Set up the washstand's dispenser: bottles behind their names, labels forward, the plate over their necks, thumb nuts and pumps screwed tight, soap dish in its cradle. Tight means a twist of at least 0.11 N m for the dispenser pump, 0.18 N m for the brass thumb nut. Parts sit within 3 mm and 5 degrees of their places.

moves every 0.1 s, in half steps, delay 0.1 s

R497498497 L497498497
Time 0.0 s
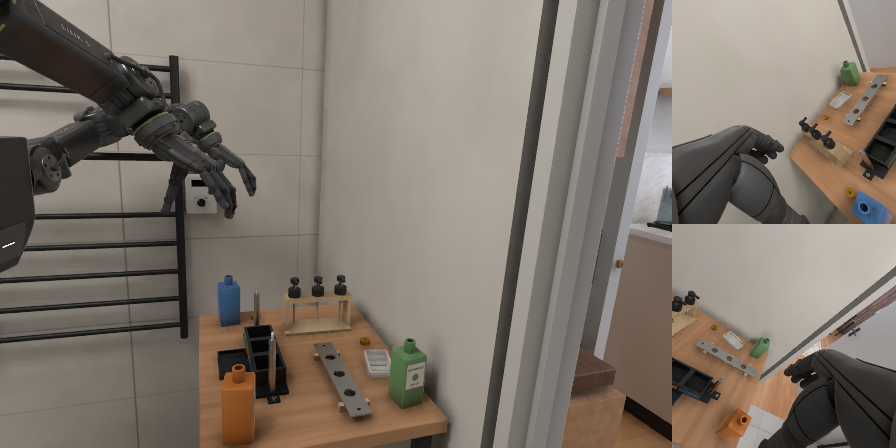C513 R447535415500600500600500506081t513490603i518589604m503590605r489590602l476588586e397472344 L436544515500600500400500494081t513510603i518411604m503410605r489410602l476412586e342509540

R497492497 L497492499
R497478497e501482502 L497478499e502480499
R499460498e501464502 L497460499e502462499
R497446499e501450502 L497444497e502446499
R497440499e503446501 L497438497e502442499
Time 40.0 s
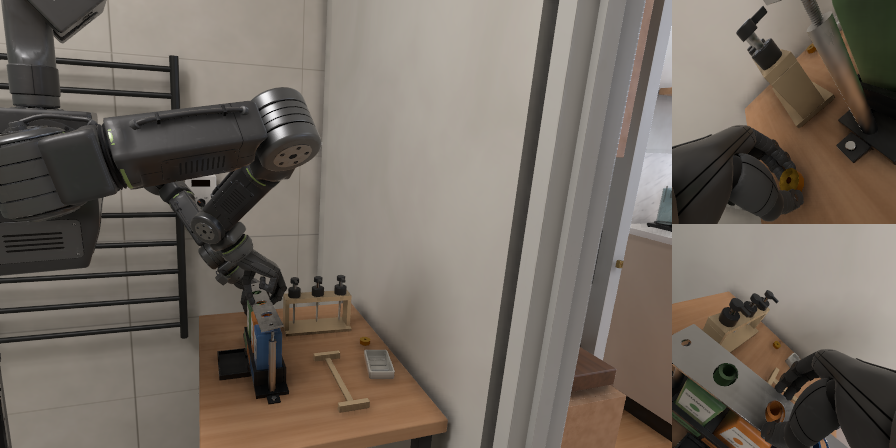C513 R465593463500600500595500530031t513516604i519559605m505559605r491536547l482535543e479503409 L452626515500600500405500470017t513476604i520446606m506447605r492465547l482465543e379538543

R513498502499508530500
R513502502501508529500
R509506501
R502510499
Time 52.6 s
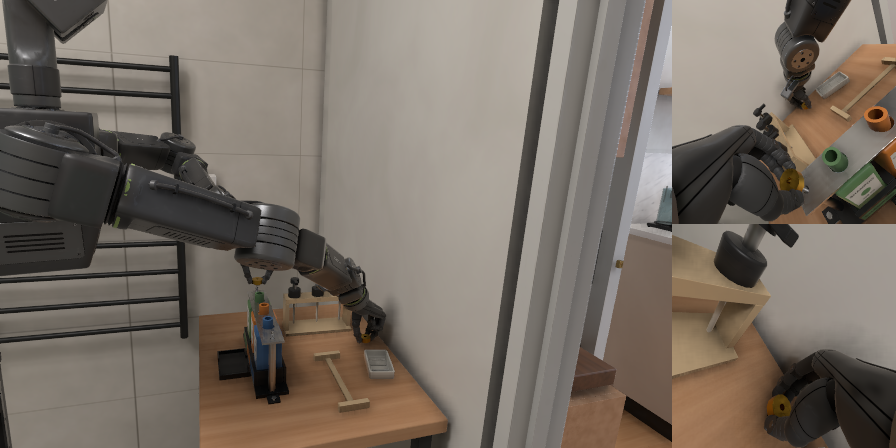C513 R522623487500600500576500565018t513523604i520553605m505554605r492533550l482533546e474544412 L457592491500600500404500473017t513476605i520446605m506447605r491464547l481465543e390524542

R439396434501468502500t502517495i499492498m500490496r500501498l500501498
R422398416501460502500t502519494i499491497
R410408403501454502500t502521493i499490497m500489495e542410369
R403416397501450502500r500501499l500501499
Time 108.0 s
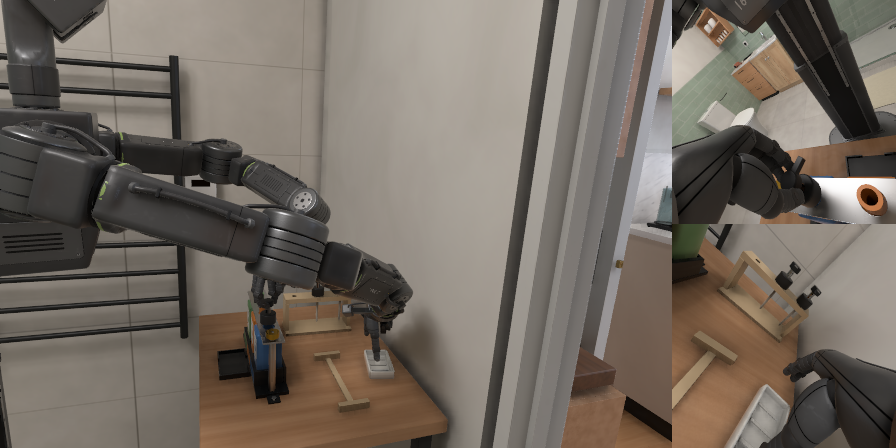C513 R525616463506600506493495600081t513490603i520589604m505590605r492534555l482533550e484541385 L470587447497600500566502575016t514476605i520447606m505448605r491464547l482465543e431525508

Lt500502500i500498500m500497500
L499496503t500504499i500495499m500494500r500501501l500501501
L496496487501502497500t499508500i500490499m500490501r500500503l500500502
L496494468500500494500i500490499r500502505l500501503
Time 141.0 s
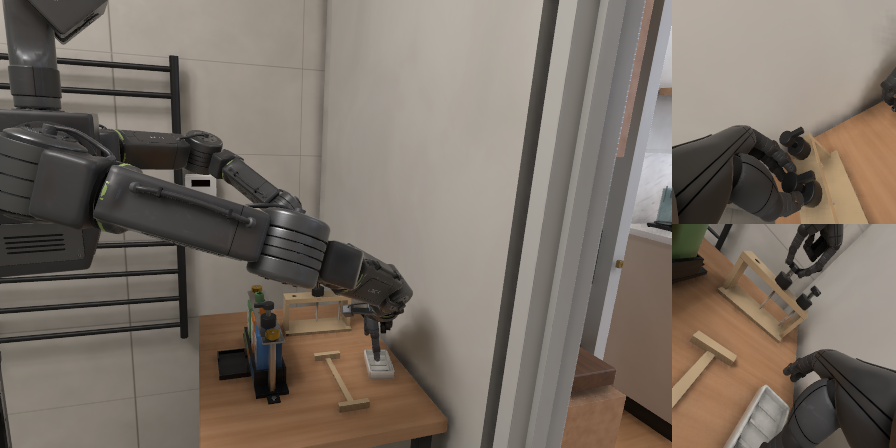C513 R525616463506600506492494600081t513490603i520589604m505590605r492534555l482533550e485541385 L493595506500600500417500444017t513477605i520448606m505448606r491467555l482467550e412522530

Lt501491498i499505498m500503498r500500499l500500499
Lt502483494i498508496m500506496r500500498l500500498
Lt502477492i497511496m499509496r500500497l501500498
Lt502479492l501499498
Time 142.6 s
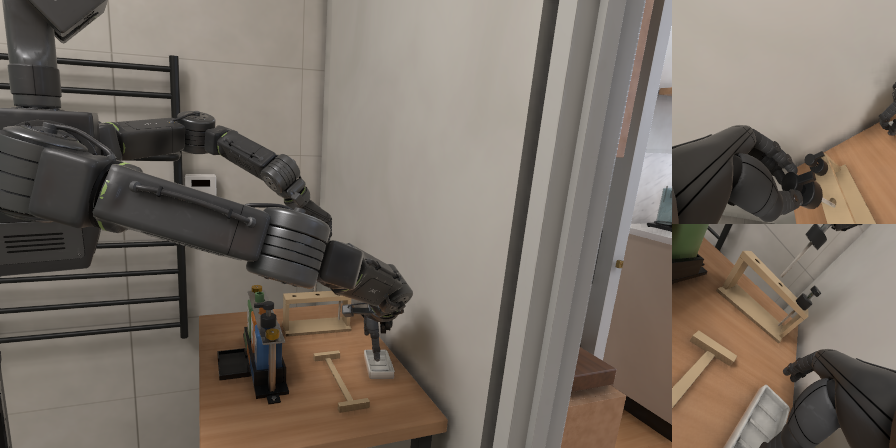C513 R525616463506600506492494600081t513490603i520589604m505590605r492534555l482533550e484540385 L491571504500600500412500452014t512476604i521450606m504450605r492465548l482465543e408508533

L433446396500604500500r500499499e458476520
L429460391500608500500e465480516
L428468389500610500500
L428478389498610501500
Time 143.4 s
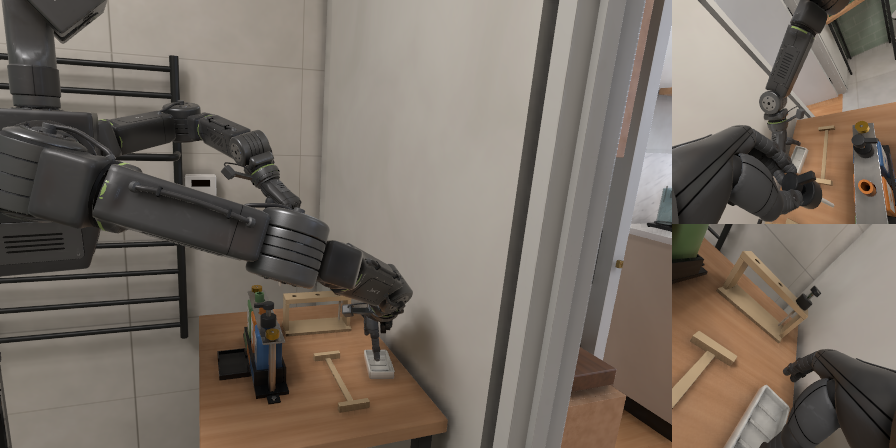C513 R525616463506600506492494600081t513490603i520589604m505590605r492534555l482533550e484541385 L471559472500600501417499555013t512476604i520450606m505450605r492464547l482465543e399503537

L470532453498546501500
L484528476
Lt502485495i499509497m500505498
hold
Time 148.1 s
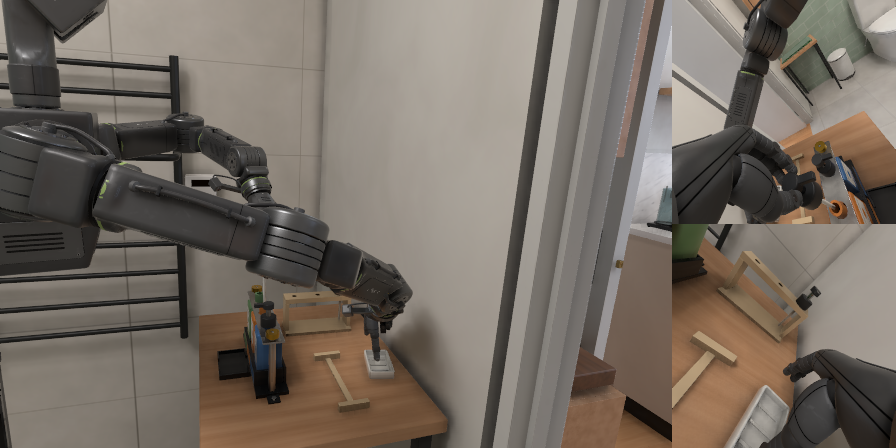C513 R525616463506600506492494600081t513490603i520589604m505590605r492534555l482533550e484540385 L465566463503600495439505579014t512476604i520450606m505450605r492464547l482465543e400511538

L497586499
L497582499
L497564499
L497544499
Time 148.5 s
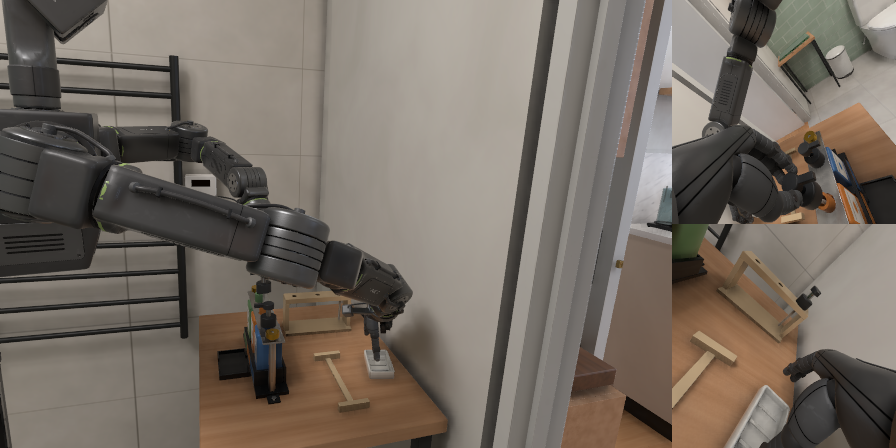C513 R525616463506600506492494600081t513490603i520589604m505590605r492534555l482533550e484541385 L465578463502600495439505579014t512476604i520450606m505450605r492464547l482465543e402516537

L496532499
L496524499500506500500
L498516501502536499500
L501508502502568499500i497512495m501504498
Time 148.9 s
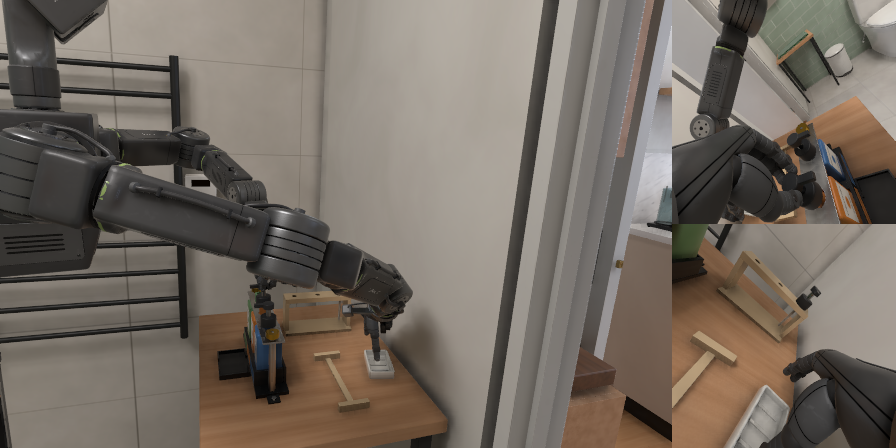C513 R525616463506600506492494600081t513490603i520589604m505590605r492534555l482533550e484541385 L465584463503600495439505579014t512476604i520450606m505450605r492464547l482465543e403520537

L501504502500602500500
L500500500498624501500t503482495m500505498
L499496498496638499500t503480494i498513495m500506498e571548441
L499496498494646500500t503479492i498514494m500507497e590516422
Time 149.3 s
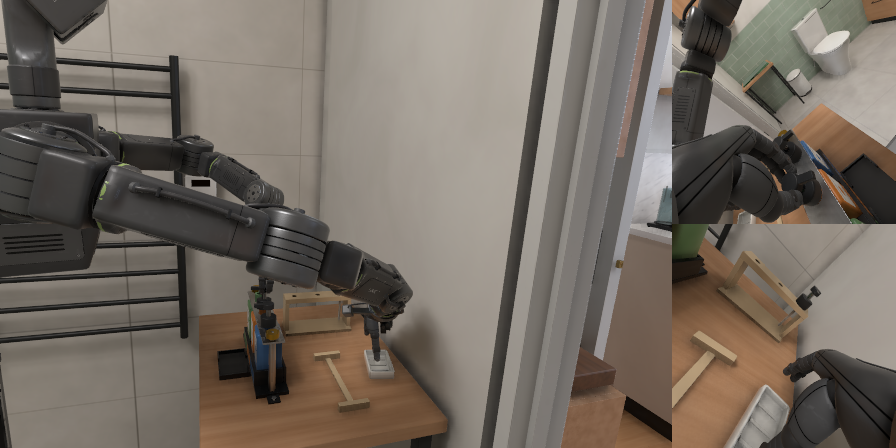C513 R525616463506600506493494600081t513490603i520589604m505590605r492534555l482533550e484541385 L465586464500600497478503598014t513476604i520450606m506450605r492464547l482465543e407526534

L499498498494646502500t501489497i499508498m500504499e604476405
L499498496496644501500t500501500i499500500m499500500e614424385
L500496500498624501500i499500500m500501499e605384371
L501494504500584500500t500503500i499499499m500499499e572400399
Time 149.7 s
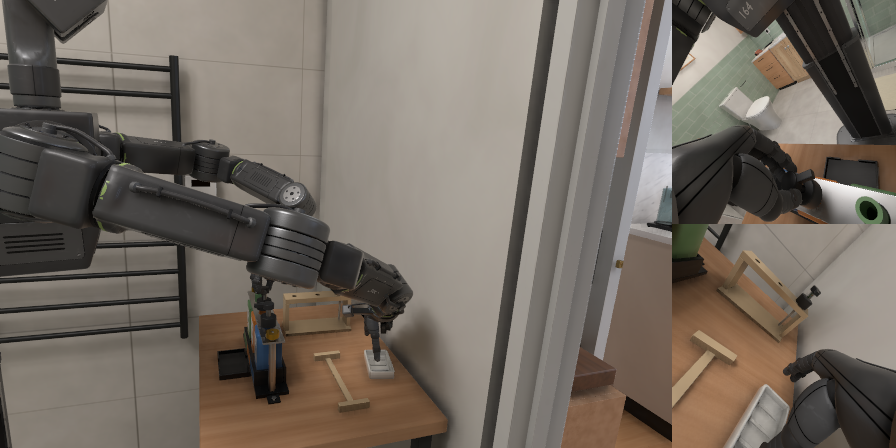C513 R525616463506600506493494600081t513490603i520589604m505590605r492534555l482533550e484541385 L465586463496600495552506585015t512476604i520448606m505448606r492464547l482465543e421525522

Lt500502500i500498500m500498500
Lt500503500i500498500m500497500
L499498496501506497500t500507500i500490499m500490500r500500502l500500501
L499500477504502492500t500507500i500488498m500488499r500501503l500502504
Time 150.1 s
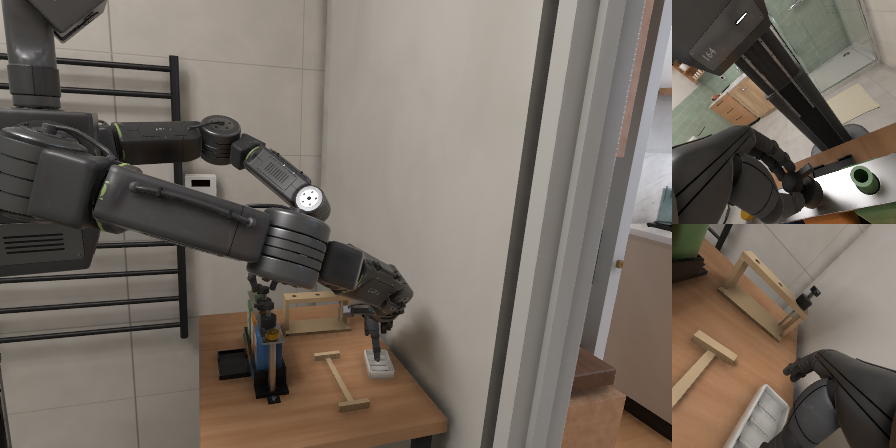C513 R525616463506600506492494600081t513490603i520589604m505590605r492534555l482533550e484540385 L466585464495600497579506562021t513479604i520445606m505446606r492464547l482465543e430512510

L497502457507502489500t500504500i500492499m500491500r500502506l500501503
L487500447i500498500m500498500
L478500450r500500503l501501503
L465498463i500502500r500500503
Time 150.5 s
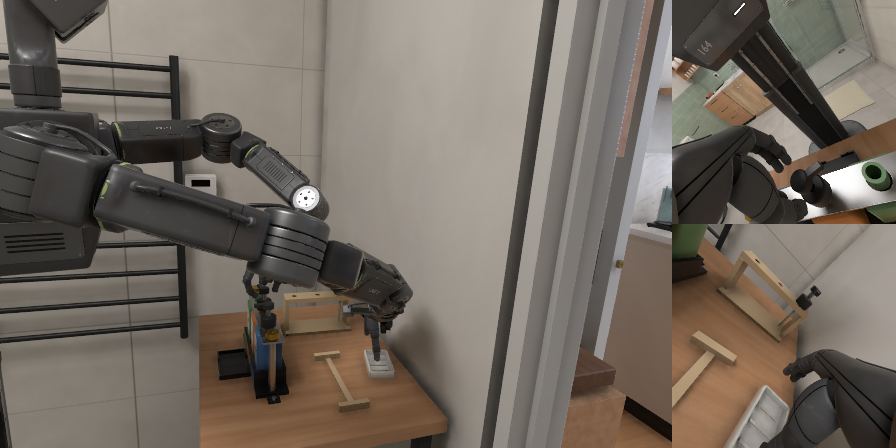C513 R525616463506600506492494600081t513490603i520589604m505590605r492534555l482533550e484540385 L466586459498600500580502561038t513485604i520435605m505435605r492466552l482466546e431511507

L456498481i500501500r500500502
L451498499r500500502l500500501
L453498517l500500501
L462500531
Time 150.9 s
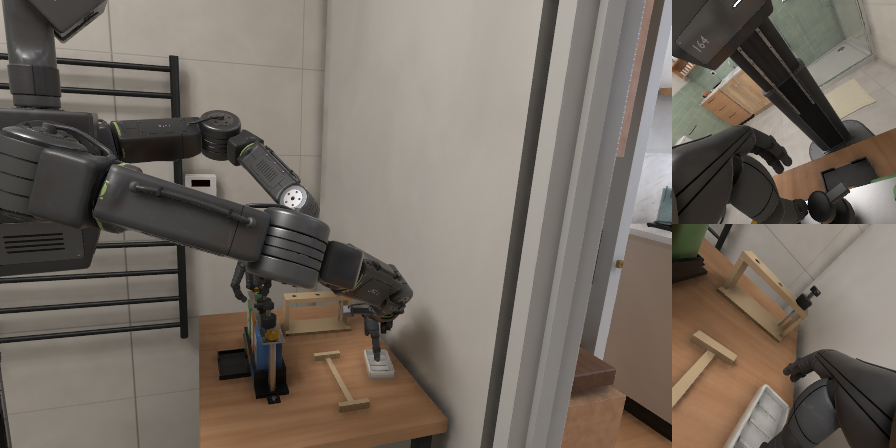C513 R525616463506600506492494600081t513490603i520589604m505590605r492534555l482533550e484540385 L460586455499600500580500560036t513485604i520436605m505436605r492466555l482467549e430509508

L478500541
L496500546
L512500544
L528500535
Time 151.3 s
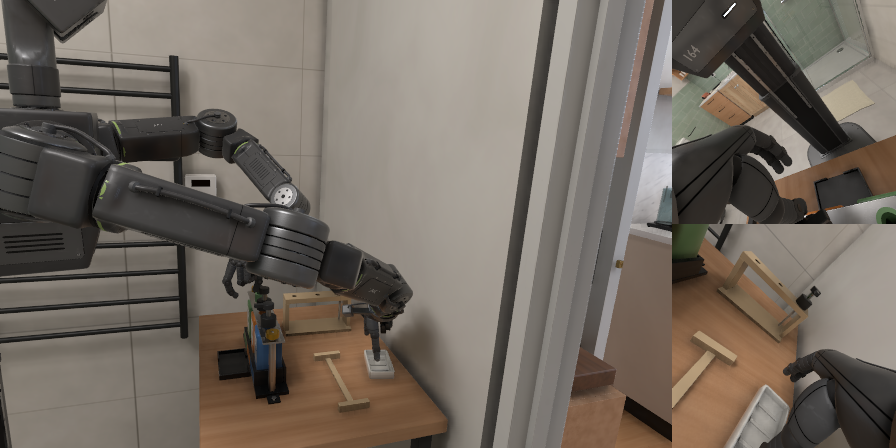C513 R525616463506600506492494600081t513490603i520589604m505590605r492534555l482533550e484540385 L456586460499600500580500560036t513484604i520436605m505436605r492466556l482468550e427509514

L538500521
L545502502t500503500
L541502485
L532500469t499504500e525510460
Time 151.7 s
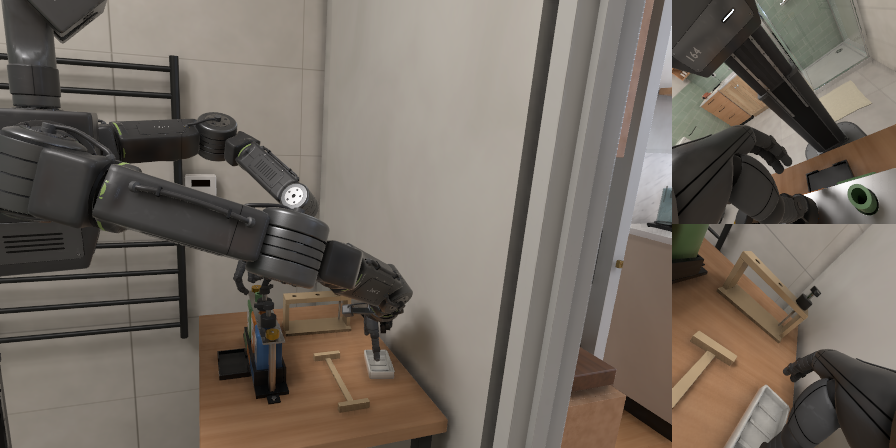C513 R525616463506600506492494600081t513490603i520589604m505590605r492534555l482533550e484541385 L461586464499600500580501561034t514483604i520436605m505436605r492466556l482468550e427511513

L518500458t498503500e522506463
L502500453e517500469
L483500455
L467500464t497500500
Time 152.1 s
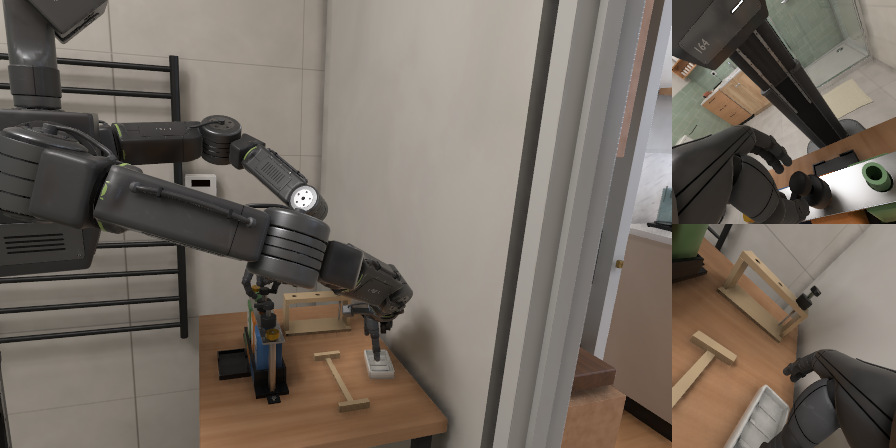C513 R525616463506600506492494600081t513490603i520589604m505590605r492534555l482533550e484541385 L465586459499600500580501561038t514487604i520436605m505436605r492466556l482468550e431512508

L455500479
L451500497
L452500514t498496500
L462500531e476488535
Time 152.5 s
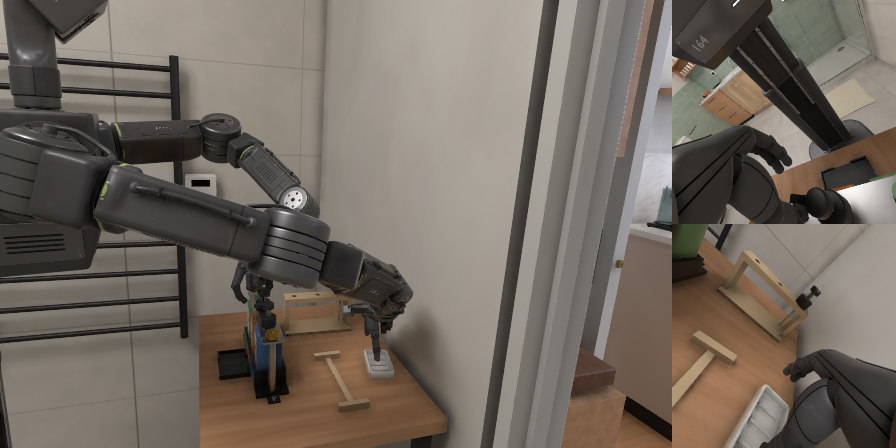C513 R525616463506600506492494600081t513490603i520589604m505590605r492534555l482533550e484541385 L460587455499600500580500561040t511489604i520436605m505436605r492466556l482468550e430511509

L476500542t502495501
L493500549t505497501
L511500547t507500501
L529502539t507503500
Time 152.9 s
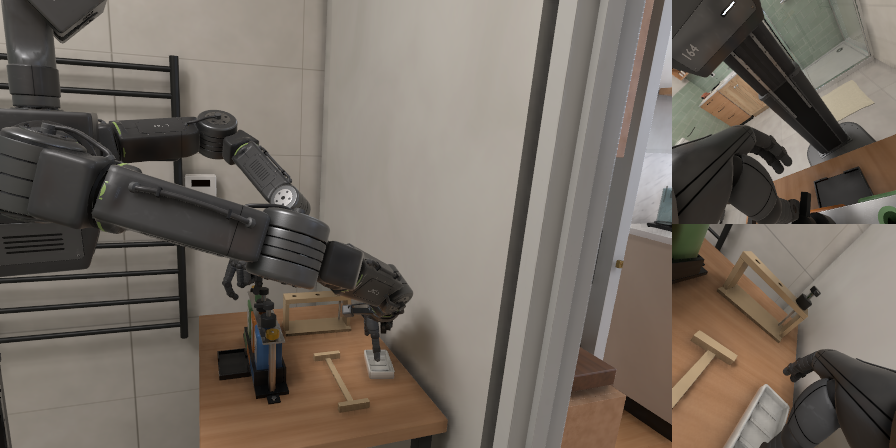C513 R525616463506600506493494600081t513490603i520589604m505590605r492534555l482533550e484540385 L456586459500600500580500560032t508481604i520436605m505436605r492466556l482468550e427509514

L540502525t505505500
L546502504t503506500
L541500485t501506500e522512465
L532500469t499506500e525510460
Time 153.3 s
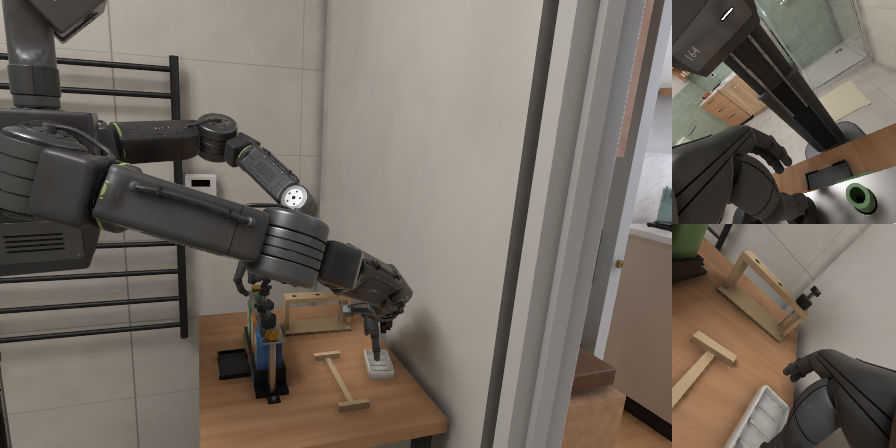C513 R525616463506600506492494600081t513490603i520589604m505590605r492534555l482533550e484541385 L461587464499600500580501561033t516482604i520436605m505436605r492466556l482468550e427512514

L518500458t497505500e522506463
L502500453e516504472
L485500454t496502500e509498482
L467500464t495500500
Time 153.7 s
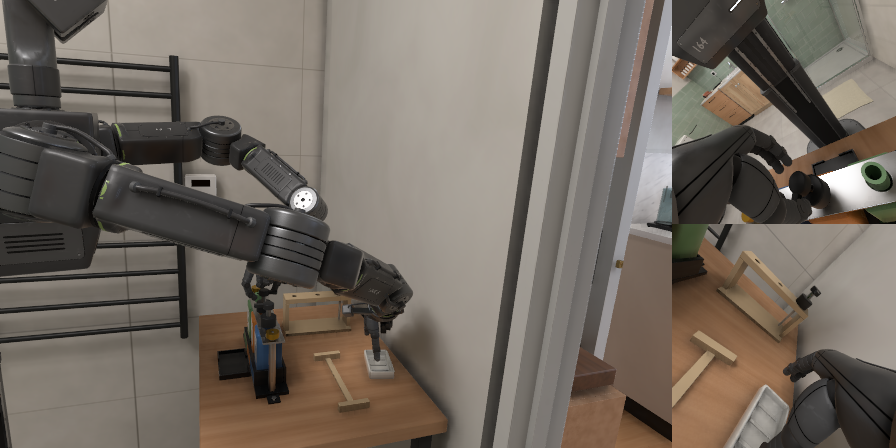C513 R525616463506600506492494600081t513490603i520589604m505590605r492534555l482533550e484540385 L465587459499600500580501561039t516488604i520436605m505436605r492466556l482468550e431513508

L457500478t495498500
L450500495t496496500
L453500511
L461498523t500494500
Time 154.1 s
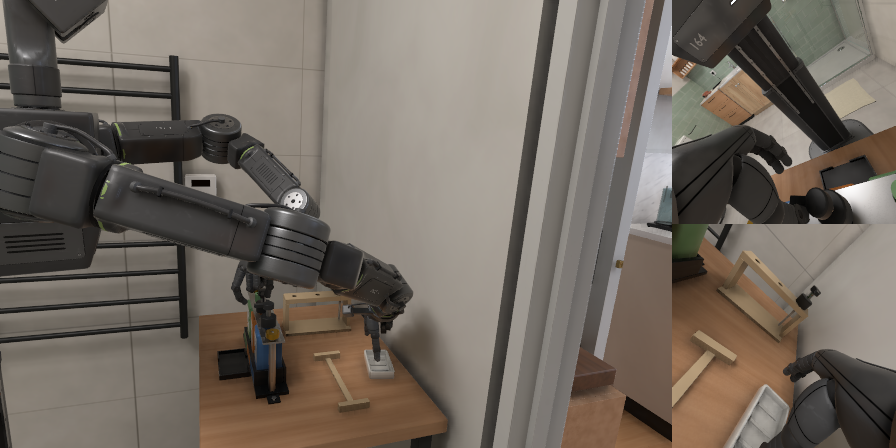C513 R525616463506600506492494600081t513490603i520589604m505590605r492534555l482533550e484540385 L460587455499600500580500561041t511490604i520436605m505436605r492466556l482468550e430511509

L473498526t502494500
L481498521t505495500
Lt505498501
Lt506499501
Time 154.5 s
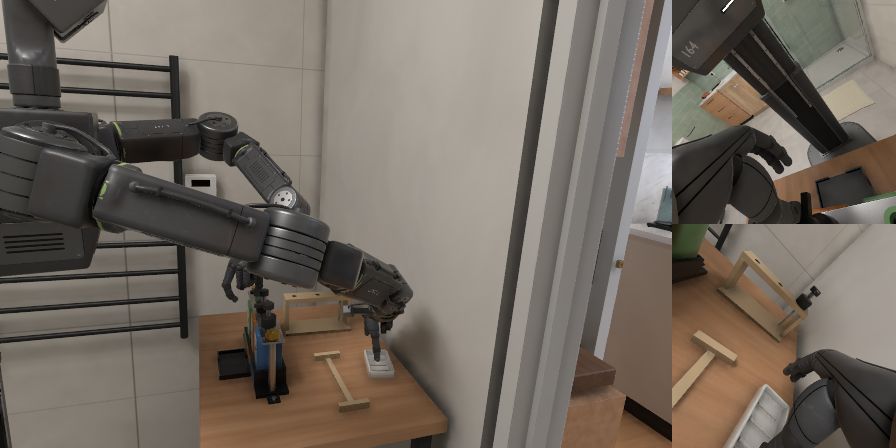C513 R525616463506600506493494600081t513490603i520589604m505590605r492534555l482533550e484540385 L456587458499600500580500560035t508484604i520436605m505436605r492466556l482468550e427510513

hold
Lt505501500
Lt505502500
Lt505503500
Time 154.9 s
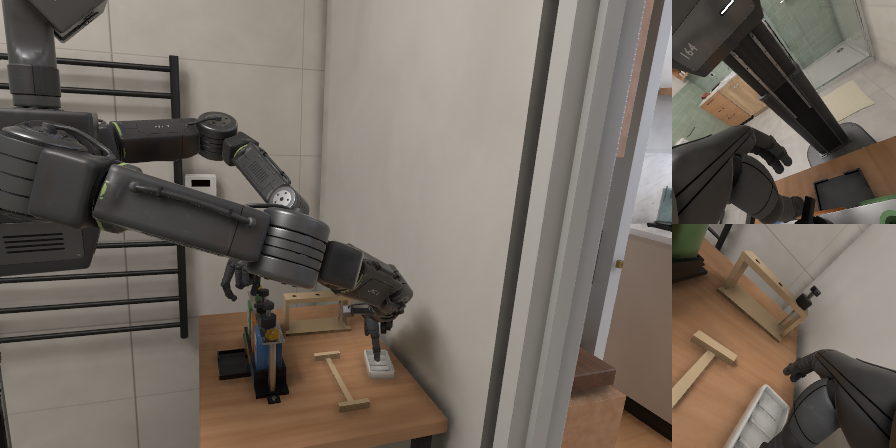C513 R525616463506600506493494600081t513490603i520589604m505590605r492534555l482533550e484540385 L455587458499600500580500560033t511482605i520436605m505436605r492466556l482468550e427510514

Lt504504500
Lt504504500
L499500503t504505500
Le503496495
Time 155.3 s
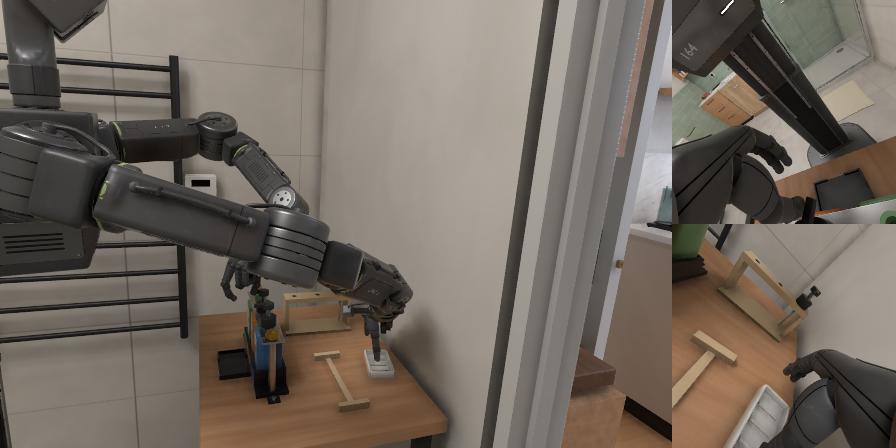C513 R525616463506600506492494600081t513490603i520589604m505590605r492534555l482533550e484540385 L455587458499600500580501560034t512482604i520436605m505436605r492466556l482468550e427510514

Lt504505500
Lt504506501
hold
Lt504507501
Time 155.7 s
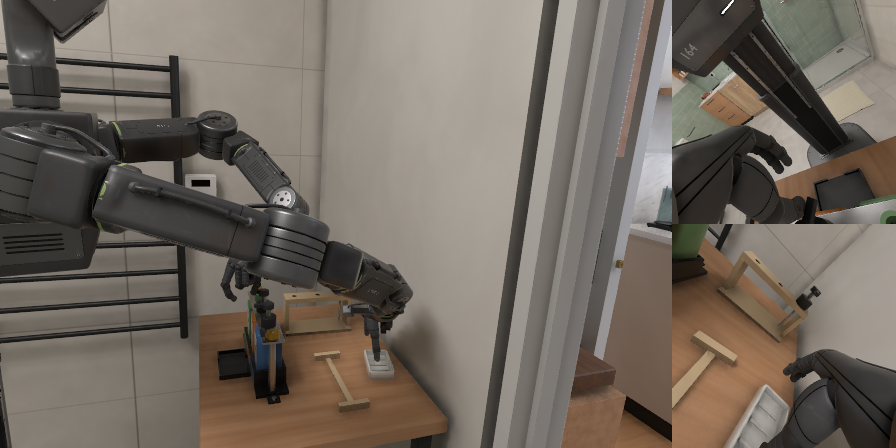C513 R525616463506600506492494600081t513490603i520589604m505590605r492534555l482533550e484541385 L455587458499600500580501560034t513483604i520436605m505436605r492466556l482468550e427510513

hold
hold
Lt503507500
hold
Lt503508500
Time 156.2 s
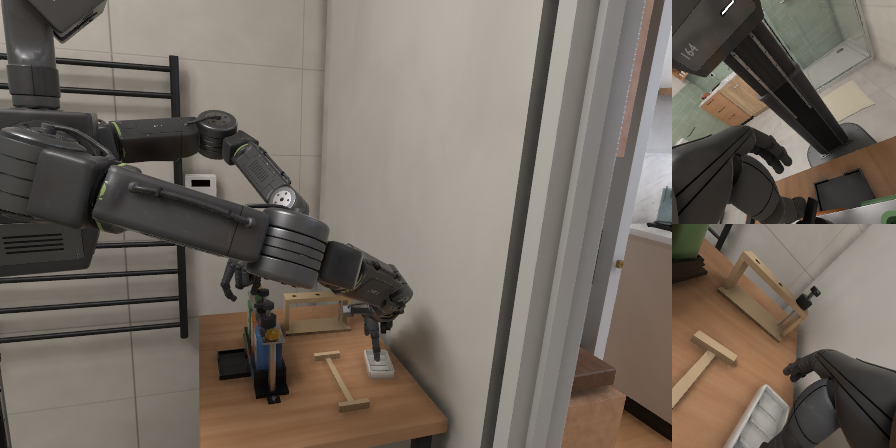C513 R525616463506600506492494600081t513490603i520589604m505590605r492534555l482533550e484541385 L455587458499600500580501560035t513483604i520436605m505436605r492466556l482468550e427509513

hold
Lt503508501
Lt503508501
hold
L499500509t503508500
L500500519
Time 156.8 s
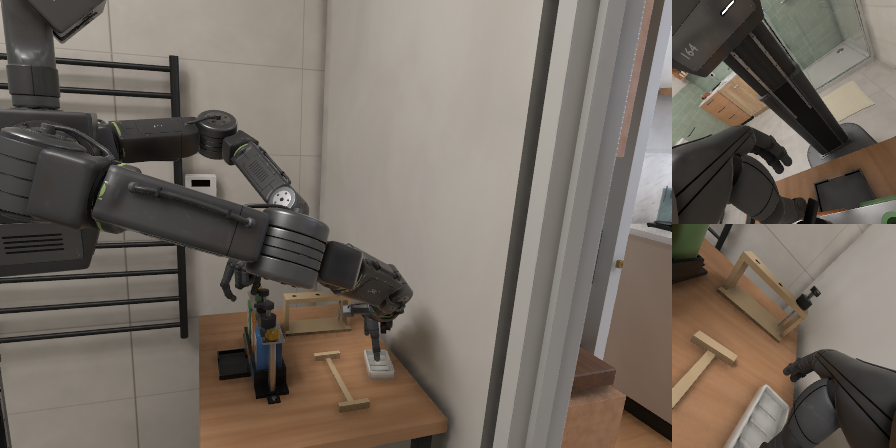C513 R525616463506600506492494600081t513490603i520589604m505590605r492534555l482533550e484541385 L455587458499600500580501560035t513484605i520436605m505436605r492466556l482468550e427510513

L500500521t502509500
L500500519
Lt504511501
Lt505512501
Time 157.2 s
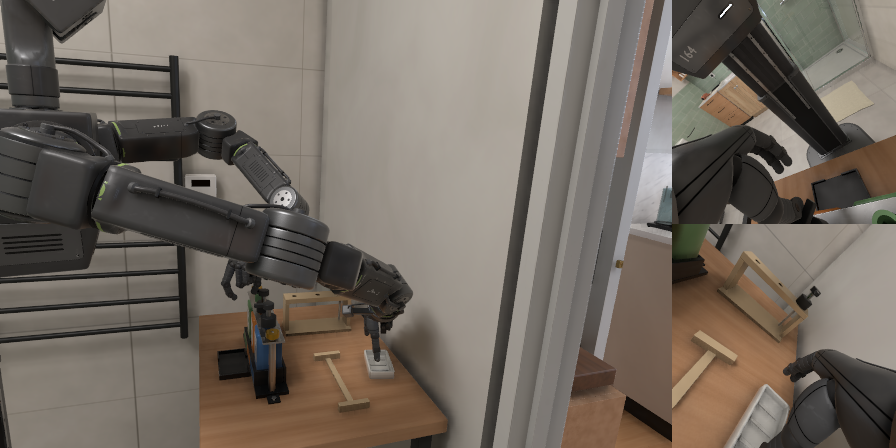C513 R525616462506600506493494600081t513490603i520589604m505590605r492534555l482533550e484541385 L455587460499600500580501560033t510482604i520436605m505436605r492466556l482468550e427510514

Lt506513501
Lt507514501
Lt508514501
Lt508515501
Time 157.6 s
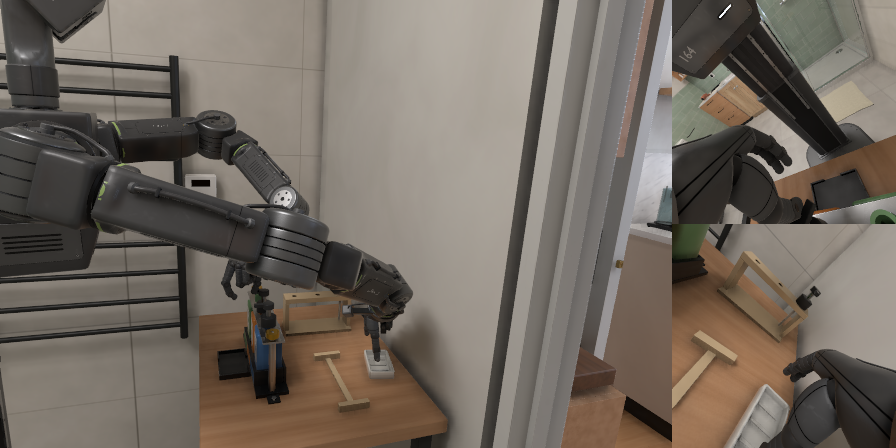C513 R525616462506600506493494600081t513490603i520589604m505590605r492534555l482533550e484541385 L455587460499600500580501560033t510482604i520436605m505436605r492466556l482468550e426510514

Lt509515501
Lt509515501
Lt510516500
Lt510516500
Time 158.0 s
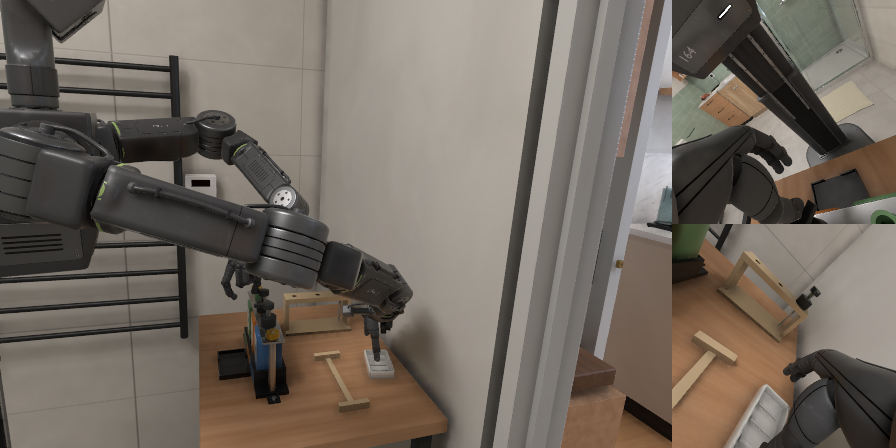C513 R525616462506600506492494600081t513490603i520589604m505590605r492534555l482533550e484541385 L455587460499600500580501560034t511483604i520436605m505436605r492466556l482468550e426510514

Lt510516500
Lt511517500
hold
hold
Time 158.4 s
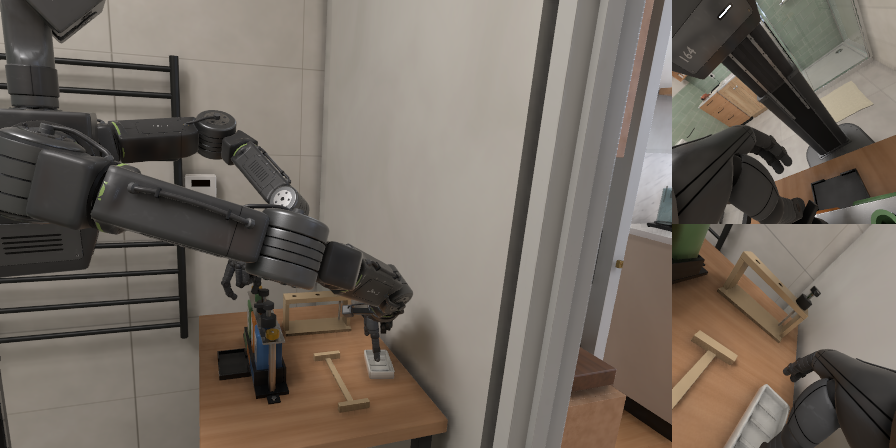C513 R525616462506600506493494600081t513490603i520589604m505590605r492534555l482533550e484541385 L455587460499600500580501560034t511483604i520436605m505436605r492466556l482468550e426510514

Lt511517500
hold
Lt511517499
Lt511517499
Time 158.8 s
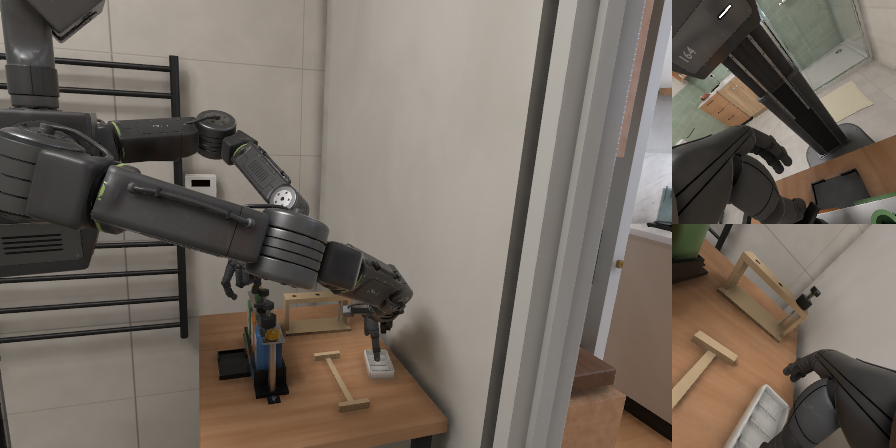C513 R525616462506600506492494600081t513490603i520589604m505590605r492534555l482533550e484541385 L455587460499600500580501560035t512484605i520436605m505436605r492466556l482468550e426510514

Lt511517499
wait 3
Lt510517499
hold
L501500508
L501496497
L501490489t506515500
L503476489499494498500t501501500i500503500m500503499r500500499
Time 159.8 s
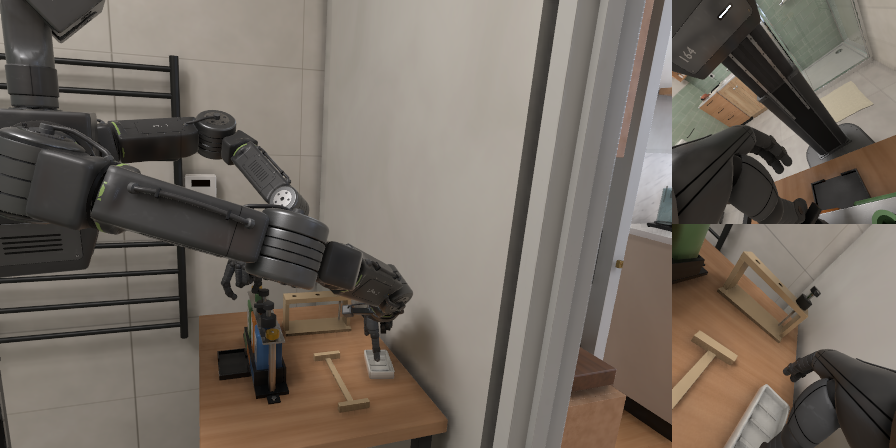C513 R525616462506600506492494600081t513490603i520589604m505590605r492534555l482533550e484541385 L455587460499600500580501560036t514485604i520436605m505436605r492466556l482468550e426510514

L508462498499486498500t499490498i499507499m500506498r500500497l500500498
L519458515499464498500t498482496i499509498m500508497l501500498e481476521
L533464531500438500500t497501500i500496500m500496501r500500501l500500501e469490540
L545476548500416500500l500500501e457510556
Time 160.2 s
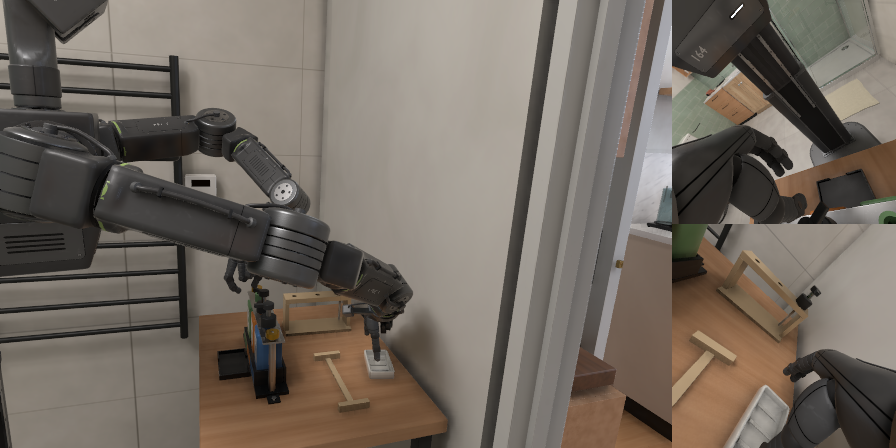C513 R525616463506600506492494600081t513490603i520589604m505590605r492534555l482533550e484541385 L457583459500600500576500565023t514478603i519443604m505442603r492466553l482467548e426507515

L555484558500402500500t499510502l500500501e448526565
L559490565500394500500l500500501
L561494566500392500500
L561494566500390500500e448508548
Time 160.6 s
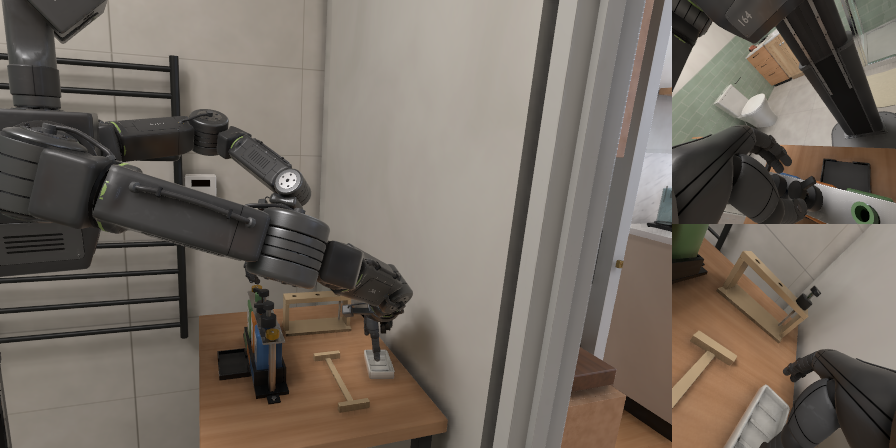C513 R525616463506600506492494600081t513490603i520589604m505590605r492534555l482533550e484541385 L465580467499600500538500593037t513485604i520436605m505436605r492466555l482468550e418509524

L563496564502390499500
L563498564501390497500
L563500564501390497500
L563502564501390497500
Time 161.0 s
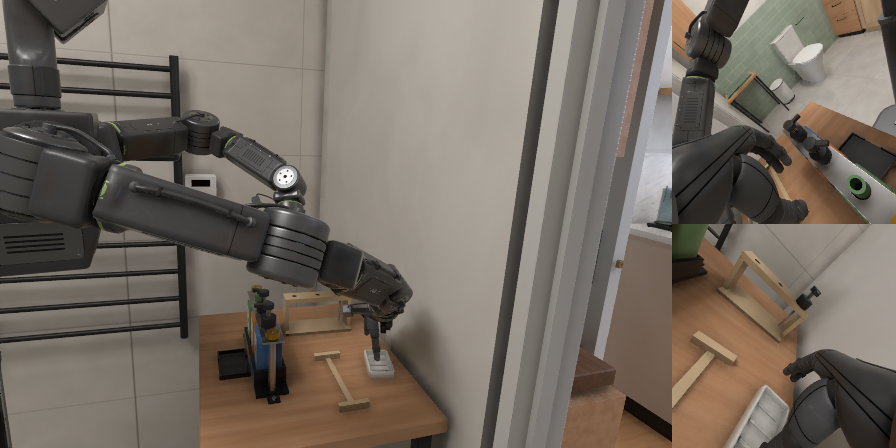C513 R525616463506600506492494600081t513490603i520589604m505590605r492534555l482533550e484540385 L475579477499600500480499598038t513486604i520436605m505435605r492466555l482468550e411509530

L563502564501390497500e496454493
L563504564501390497500e505452484
L563504564501390497500e522444465
L562506562501392497500e539438445
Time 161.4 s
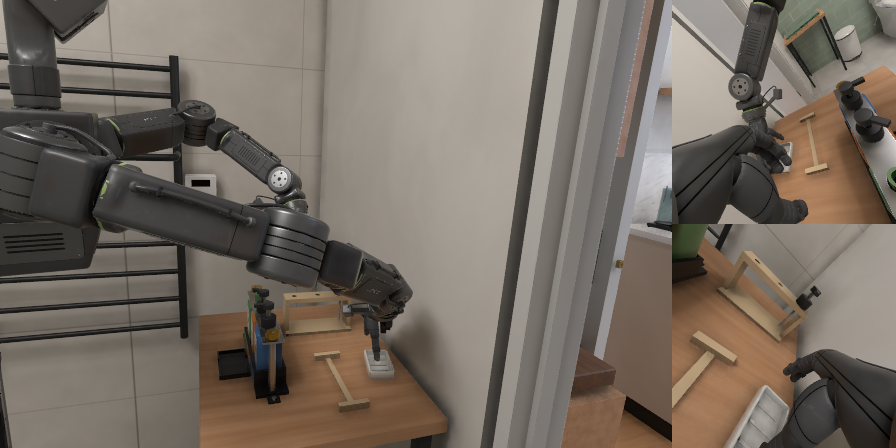C513 R525616463506600506492494600081t513490603i520589604m505590605r492534555l482533550e484540385 L484580487498600501429498570038t513486604i520436605m505435605r492466555l482468550e409502531

L562506562501392497500e545448439
L561508560501392497500e541490459
L564510561501392496500e532536483
L565516563503390495500e531580498
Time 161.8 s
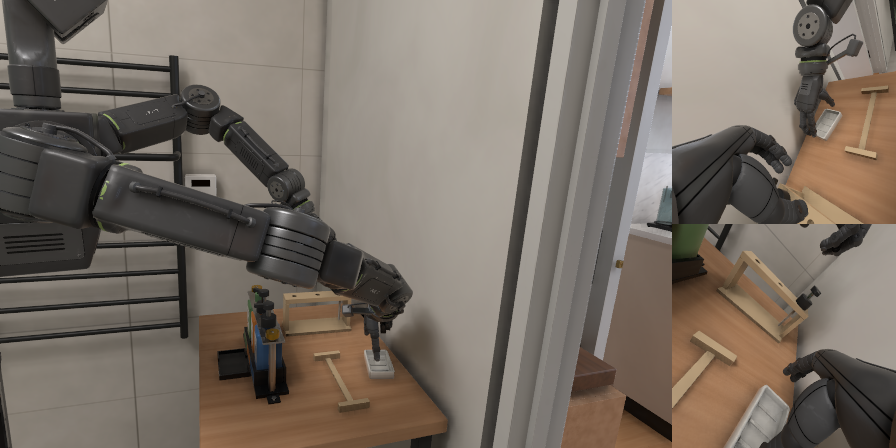C513 R525616463506600506492494600081t513490603i520589604m505590605r492534555l482533550e484541385 L494582497497600500402497520038t513486604i520436605m505435605r492466555l482468550e414495524

L566522567504390494500e535596493
L555528558505404496500
L542532545503424497500
L523526526503452497500
